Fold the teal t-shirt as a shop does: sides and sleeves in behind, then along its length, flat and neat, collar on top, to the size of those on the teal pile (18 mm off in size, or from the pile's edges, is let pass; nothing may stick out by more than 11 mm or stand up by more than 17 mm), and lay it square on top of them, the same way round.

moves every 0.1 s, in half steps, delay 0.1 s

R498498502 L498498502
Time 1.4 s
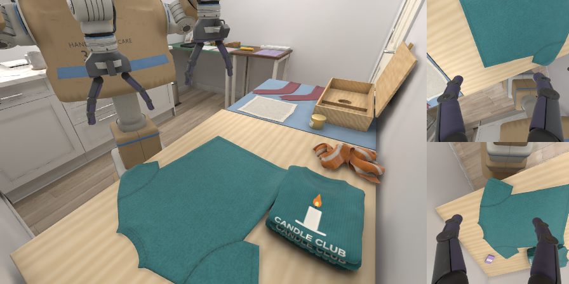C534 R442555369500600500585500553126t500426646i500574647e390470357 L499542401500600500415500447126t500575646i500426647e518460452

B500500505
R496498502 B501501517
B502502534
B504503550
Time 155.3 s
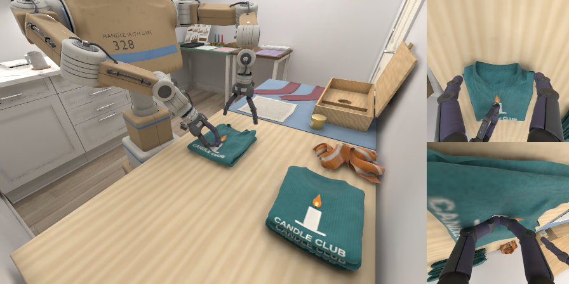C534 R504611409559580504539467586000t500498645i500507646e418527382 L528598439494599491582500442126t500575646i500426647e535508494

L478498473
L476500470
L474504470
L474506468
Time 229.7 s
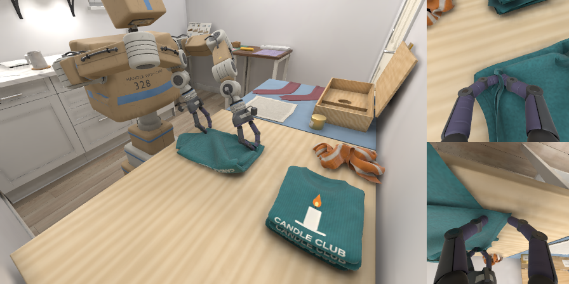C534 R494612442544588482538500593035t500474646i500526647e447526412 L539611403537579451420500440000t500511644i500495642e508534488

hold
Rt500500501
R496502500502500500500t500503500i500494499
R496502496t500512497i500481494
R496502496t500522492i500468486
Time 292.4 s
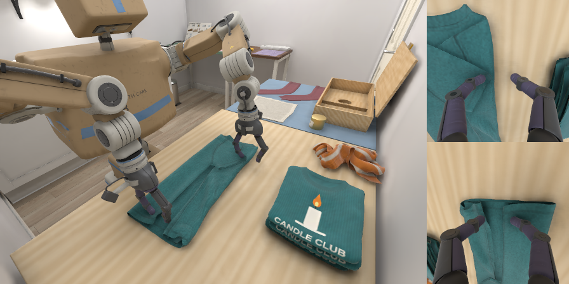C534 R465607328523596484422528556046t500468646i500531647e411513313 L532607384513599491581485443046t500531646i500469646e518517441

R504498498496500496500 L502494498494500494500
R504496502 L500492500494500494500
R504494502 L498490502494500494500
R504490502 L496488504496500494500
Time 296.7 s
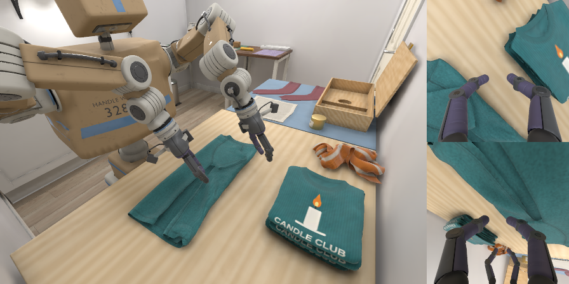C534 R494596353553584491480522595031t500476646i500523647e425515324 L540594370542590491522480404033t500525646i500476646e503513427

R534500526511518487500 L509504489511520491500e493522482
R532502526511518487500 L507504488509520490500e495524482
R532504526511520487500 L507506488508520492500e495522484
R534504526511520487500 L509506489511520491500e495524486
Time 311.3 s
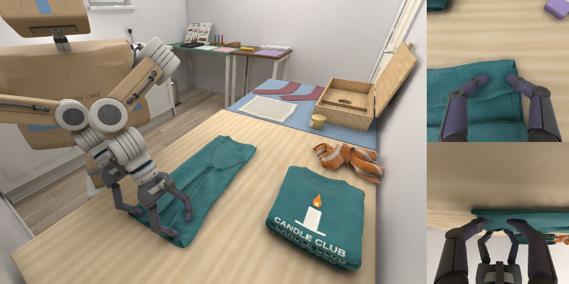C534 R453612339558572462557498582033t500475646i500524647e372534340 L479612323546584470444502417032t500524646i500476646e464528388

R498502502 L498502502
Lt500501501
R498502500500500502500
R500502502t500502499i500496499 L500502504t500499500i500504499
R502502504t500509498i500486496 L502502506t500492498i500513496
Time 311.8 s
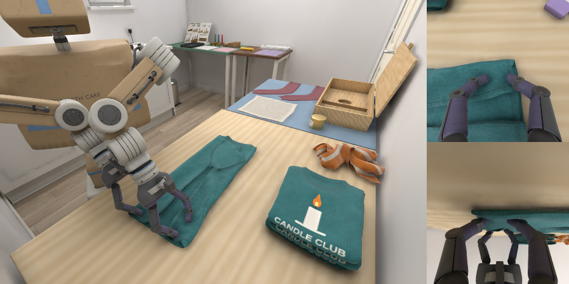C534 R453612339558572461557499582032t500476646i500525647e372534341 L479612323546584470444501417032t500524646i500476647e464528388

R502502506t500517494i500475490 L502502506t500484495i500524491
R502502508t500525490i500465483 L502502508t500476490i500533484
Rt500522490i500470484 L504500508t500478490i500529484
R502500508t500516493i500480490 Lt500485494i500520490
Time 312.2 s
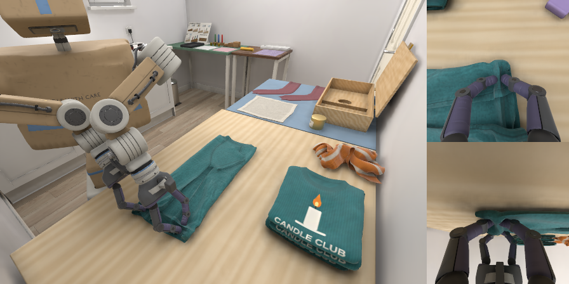C534 R453612339558572461557499582001t500489642i500506640e373535341 L479612323546584470444502417002t500512642i500493641e466528388

Rt500518492i500478488 L502500506t500483493i500522489
R502502506t500517492i500478488 L502502506
R502502506t500519490i500475486 L504502508t500481491i500526485
R502502506t500520490i500474485 L504502508t500479489i500528483
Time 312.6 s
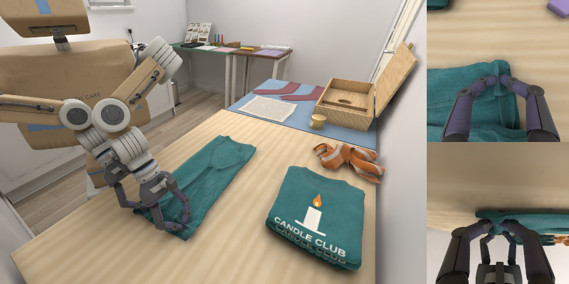C534 R454612340558572461557499582000t500489643i500506641e373535342 L480612324546584470444501417002t500511643i500493642e466528388

R502502508 L504502508
R502502508 L504502506
R504504506t500521489i500473484 L504502506
R502504506 L504502506
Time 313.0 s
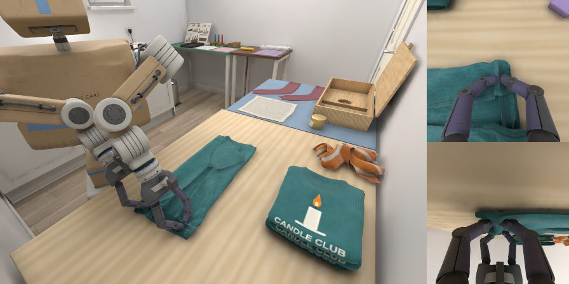C534 R454612341558572461557499582000t500489643i500506642e374535342 L480612325546584470443501418001t500511643i500494642e467528389

hold
R500502506t500522489
hold
R500504504
R500504504t500522488i500472483
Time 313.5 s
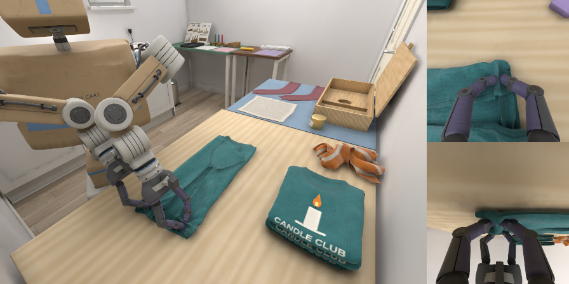C534 R455612341558572461557499582000t500489644i500506642e374535343 L481612325546584470443501418001t500511643i500494642e467527389

hold
L502504504
R500502504
hold
L502502504
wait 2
R500498504 L502498506
R500492506500500500500 L502492506
R500484508 L502484506500502502500
R501474510 L500474508
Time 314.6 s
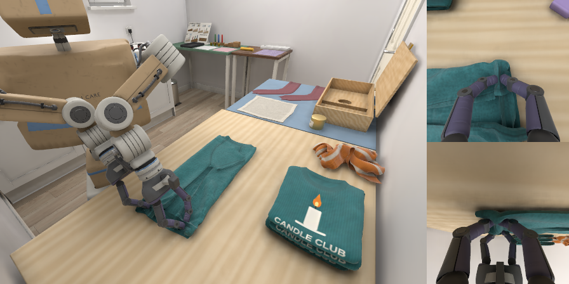C534 R455612341558572461557499582000t500489644i500506642e374534343 L481611325546584470443502418001t500511643i500494642e468526390

R501466510 L500466508
R501464510500502500500 L500464508
R499462510 L502462508
R502462508 L500464508
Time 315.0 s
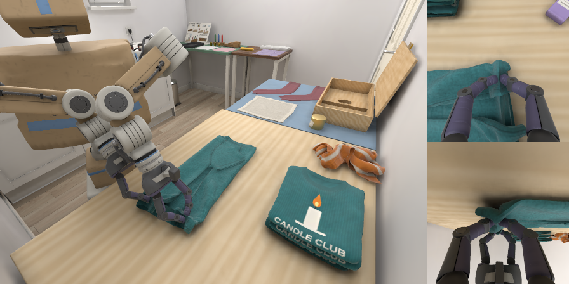C534 R455605343557572461557499582000t500489644i500506642e374531344 L481605327545584470443501418001t500511643i500493642e470521392

R502466508e498494500 L500466508
R500470508498502502500e502502502 L500470508500502500500
R500478506e500508500 L500478506
R500484504e500504500 L500482504
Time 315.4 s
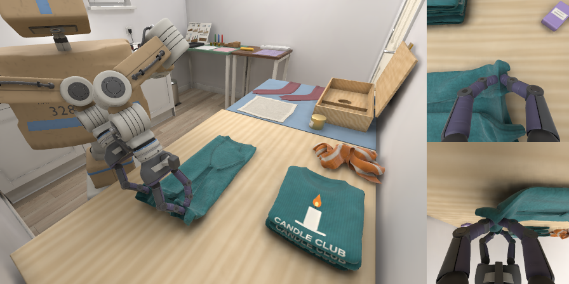C534 R456599345557572460558500582000t500489644i500506642e375530345 L482599328544584469442501419001t500511643i500494642e471517394

R498492502e498504498
R498494502
hold
L498496502498500500500
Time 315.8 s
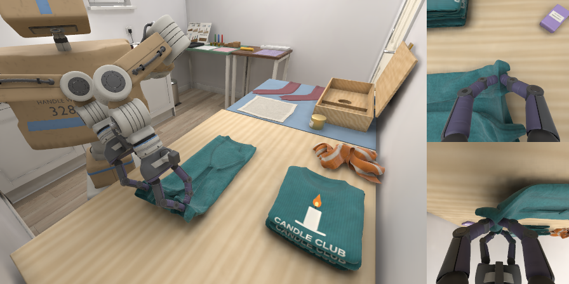C534 R456598345556572460558500581000t500489644i500506642e375530345 L482598328544584469442501419001t500511643i500494642e471517394

hold
hold
hold
L498498502
L496498502
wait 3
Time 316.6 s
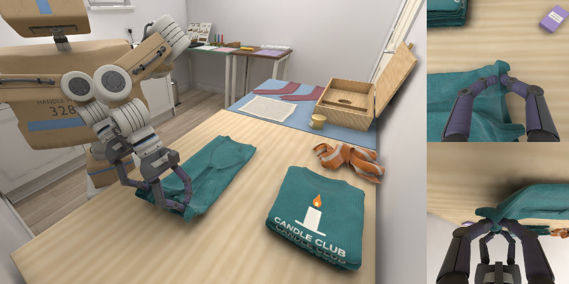C534 R456598345556572460558500581000t500489644i500506642e375530345 L482597328544584469442500419001t500511643i500494642e471517394

R498494502502500498500 L498494502498500502500
R496488502 L496490502
R496482502502500498500 L496482502494500504500
R496476502504502496500 L496476502492502508500
R496470502504502496500 L496470502487502509500
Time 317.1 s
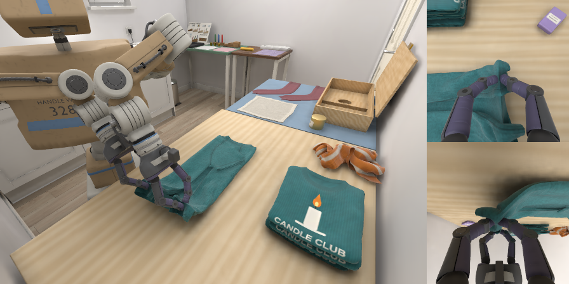C534 R456595345557572461558498581000t500489644i500506642e374528344 L481595328542584466442496419001t500511643i500494642e474515396

R496468502504502496500 L496468502487502509500t500478489
R496464502506502494500 L496464502485502509500i500528483
R496464504508504494500 L494464502485504511500
R496464504506504494500 L494462502485504511500t500478488i500529482
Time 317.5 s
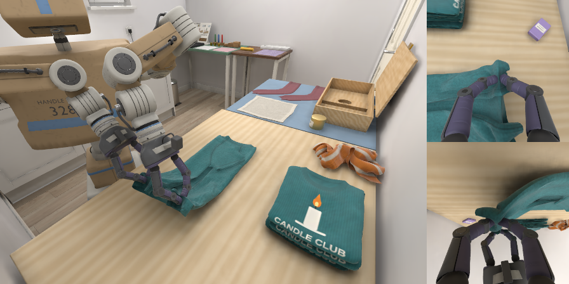C534 R456589345559572463559493580000t500489644i500506643e371526343 L481589328536583457441484421001t500511644i500493643e481511402

R496464504506502496500 L496464502487502511500
R496468502504502496500 L496470502487502509500
R496472500504502496500 L496472500490502507500
R496480502504502496500 L494478500492502506500
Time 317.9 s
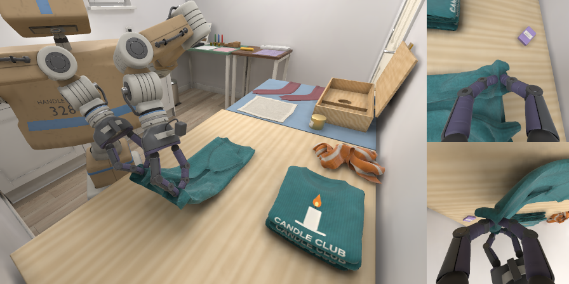C534 R455583346560571465561488579000t500489644i500506643e370523342 L480583328529581449441473424001t500511644i500493643e486509408

R496486502 L494486502
R496492502i500472482 L498494502498500502500i500529482
hold
hold
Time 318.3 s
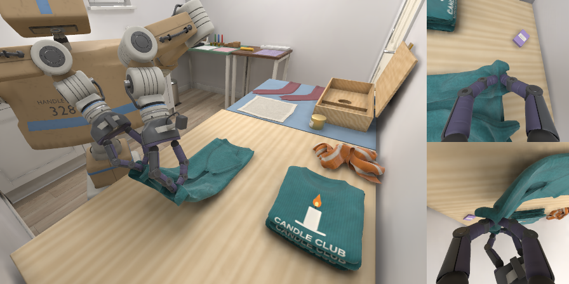C534 R455580346561571465561486578000t500489644i500506643e369522342 L480580327526580446441469425001t500511644i500494643e488509409

hold
B499501501
B496507507
B491518518
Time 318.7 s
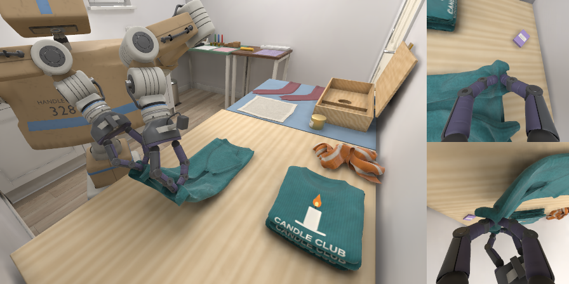C534 R456581347561571466560485578000t500489644i500506643e370522343 L481581329527580447442469425001t500511644i500494643e488509411

B484530530
L504496508 B478539540
B475544544
B475545546
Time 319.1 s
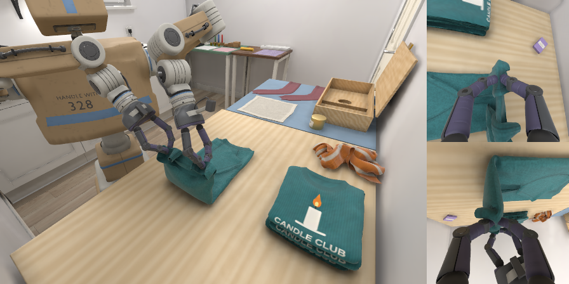C534 R474580370564571472552486584000t500489644i500506643e389522357 L500580355532580449450469419001t500511644i500494643e499509437

B478540541
B483531531
B490519519
B496508508
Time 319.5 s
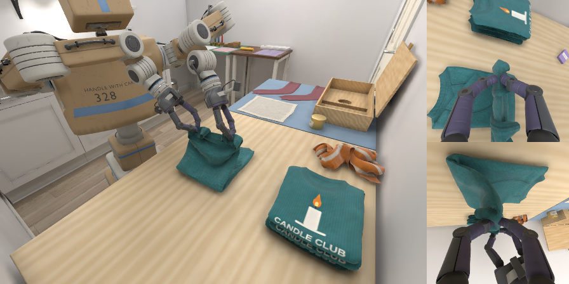C534 R488580393567571478544486589000t500489644i500506643e404522370 L515580380537580452458469415001t500511644i500494643e506509460

hold
hold
hold
hold
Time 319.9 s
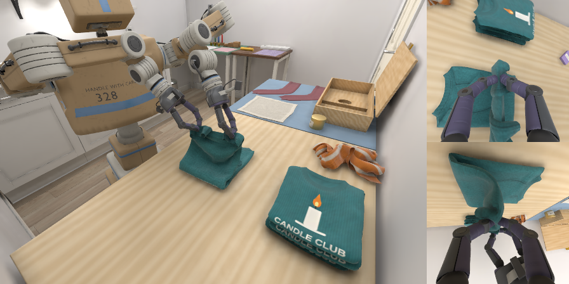C534 R488581393567571479544486589000t500489644i500506643e404522371 L515581380537580453458469415001t500511644i500494643e506509461

hold
hold
hold
hold
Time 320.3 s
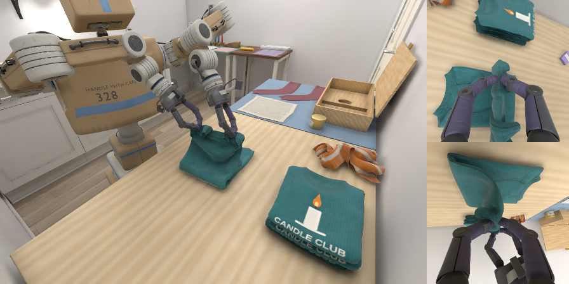C534 R488580393567571479544486589000t500489644i500506643e404522371 L515580380537580453458469415001t500511644i500494643e506509461

hold
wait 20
R496496500 L496496500 B500501500
R494496496 L494496496 B499503500
R492498492 L492496494 B498504501
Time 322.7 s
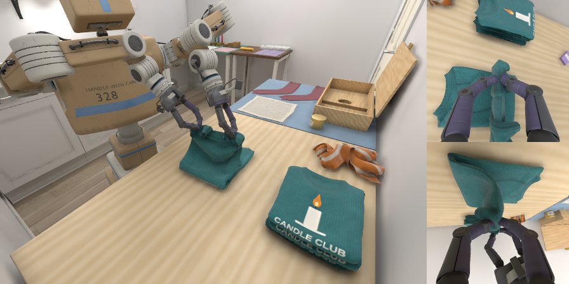C534 R488580393567571479544486589000t500489644i500506643e405522371 L516580380537580453458469415001t500511644i500494643e506509461

R489498489 L490498491 B498506501
R487498487 L487498487 B498507501
R487496485 L487498483 B497509501
R485496481 L485496481 B497510501
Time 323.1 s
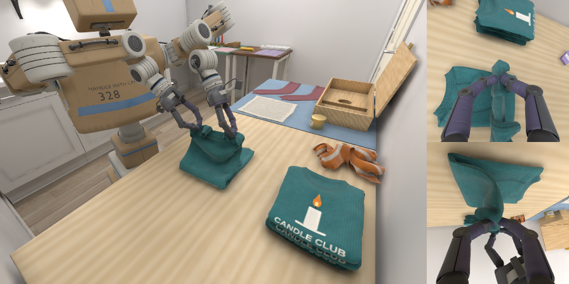C534 R488581393567571479543486589000t500489644i500506643e404522371 L516581380537580453459469414001t500511644i500494643e506509462

R483496481 L483496481 B496511501
R481498477 L481496477 B496513501
R479498475500502500500 L479496475 B495514501
R481498475 L479496475498502500500 B495514501
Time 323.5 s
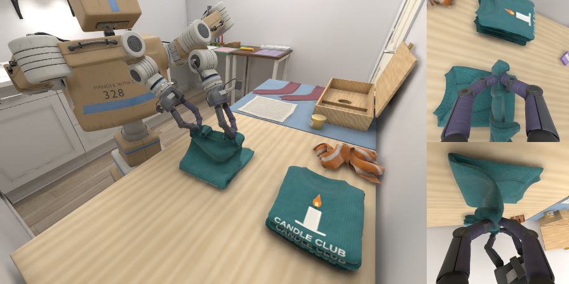C534 R488580393567571479543486589000t500489644i500506643e404523371 L515580380537580453459469414001t500511644i500494643e505510462

R480498473 L480498471 B495515502
R478496473 L480498471 B495516502
R480498471 L480498471 B495516502
R480498471 L478496473 B495516501
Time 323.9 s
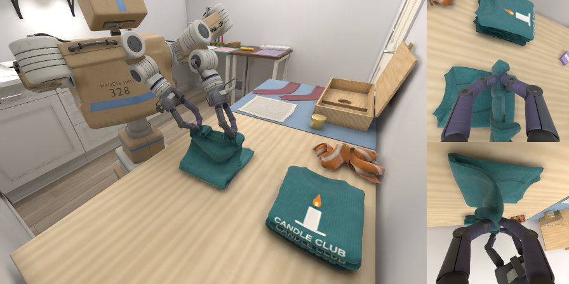C534 R488581393567571479543486589000t500489644i500506643e404523372 L516581380537580453459469415001t500511644i500494643e504511463

R478496471 L476496470 B495516501
R478496473 L478496471 B495516502
R480496473500502500500 L480496473500502500500 B495516502
R480498473 L480498473 B495516501
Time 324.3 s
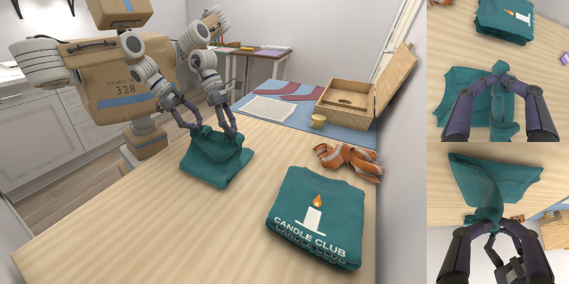C534 R488580393567571479543486589000t500489644i500506643e402524373 L515580380537580453459469415001t500511644i500494643e502513464

R480498473 L480498473 B495515501
R481498477 L481498475 B495514502
R481498477 L481496479 B495513502
R483498481 L485496481 B496512501
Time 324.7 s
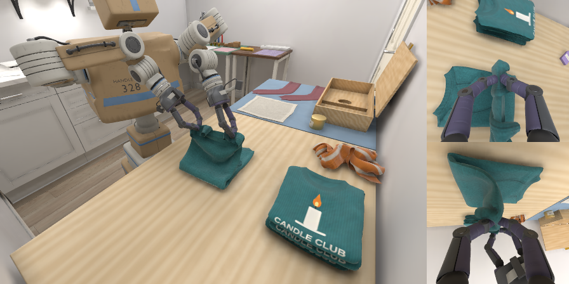C534 R488580393567571479543485589000t500489644i500506643e401525374 L515580380537580453459469414001t500511644i500494643e500515465

R485496483e481498489 L487498483 B497510501
R489496485 L489498485 B497509501
R491496485 L489498487 B497508501
R490498491 L489496491 B498507500
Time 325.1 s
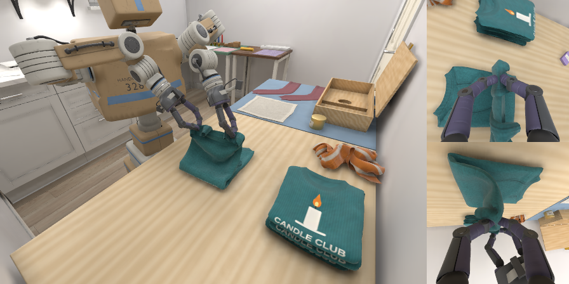C534 R488580393567571479543486589000t500489644i500506643e400525376 L515580380537580453459469414001t500511644i500494643e497516466

R492498494 L492496494 B499505500
B499503500
L498498500
R498496502
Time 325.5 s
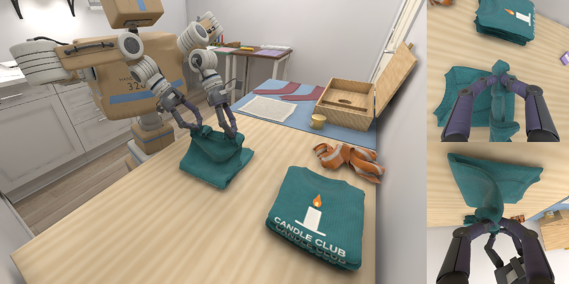C534 R488581393567571479543485589000t500489644i500506643e399525376 L515580380537580453459469414001t500511644i500494643e496517466

hold
hold
hold
R502500506 L502500506
R504502508498502500500 L502502508
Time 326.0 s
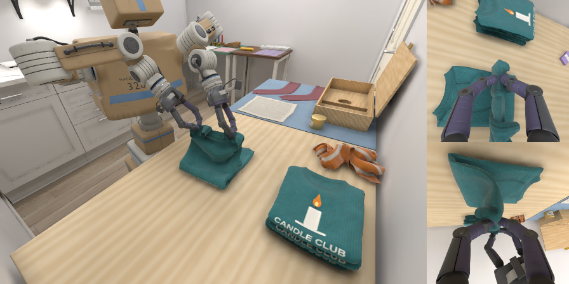C534 R488581393567571479543486589000t500489644i500506643e399525376 L515581380537580453459469414001t500511644i500494643e496517466

R505508512 L505508512498502502500
R509514517496504502500 L509514515498504504500
R513520523496504502500 L511520519498506504500
R515522525494506502500e538496526 L511524521498508504500
